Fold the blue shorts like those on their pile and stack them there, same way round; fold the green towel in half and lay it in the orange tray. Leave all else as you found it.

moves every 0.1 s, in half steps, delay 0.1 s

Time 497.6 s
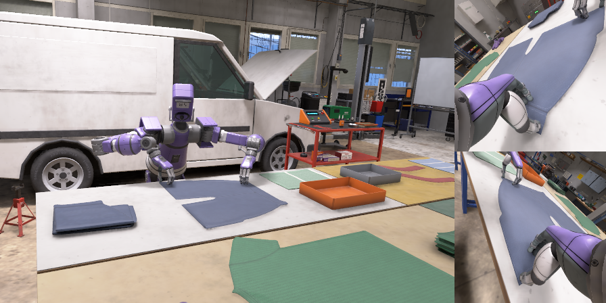C512 R424646720500600500591500458047t515516624i521577625m504578625r488579622e329609745 L530646743500600500530500595047t515484625i521422625m504422625r488422622e546610838

L500504500
hold
hold
R503502500t500505500i500496500m500495500r500495500 L499502498t500495500i500504500m500505500r500505500
R506502498 L498504494
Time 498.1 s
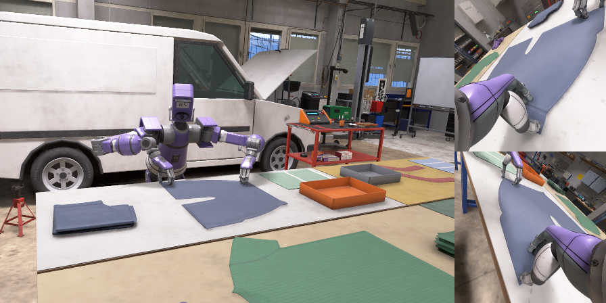C512 R424646720500600500591500458047t515516624i521577625m504578625r488579622e329609745 L530646743500600500530500595047t515484625i521423625m504422625r488422622e546610838

R506502498t500505500i500496500m500495500r500495500 L498504494t500495500i500504500m500505500r500505500
R505504496t500504500i500496500m500495500r500495500 L498504494t500495500i500504500m500505500r500505500
R505502496t500504500i500496500m500495500r500495500 L498504494t500495500i500504500m500505500r500505500
R505502496t500504500i500496500m500495500r500495500 L500504493t501495500i500504500m500505500r500505500
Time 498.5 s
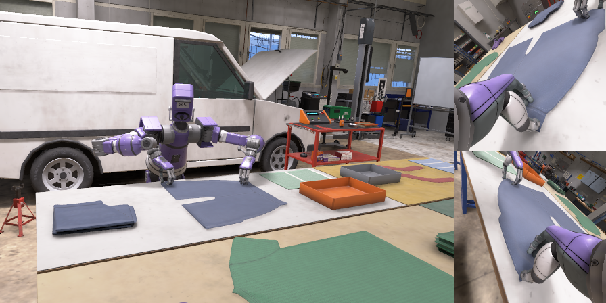C512 R425646720500600500591500458037t515521624i521572625m504572625r488572622e330610744 L529646742500600500530500595037t514480625i521428625m504428625r488429622e546610837

R505504496t500505500i500496500m500495500r500495500 L500504493t501494500i500504500m500505500r500505500
R506504498t500505500i500496500m500495500r500495500 L498504494t501494499i500504500m500505500r500505500
R506502498t500505500i500496500m500495500r500495500e502496496 L498504494t500494499i500504500m500505500r500505500
R505504496t500505500i500496500m500495500r500495500 L498504494t500494500i500504501m500506500r500505500
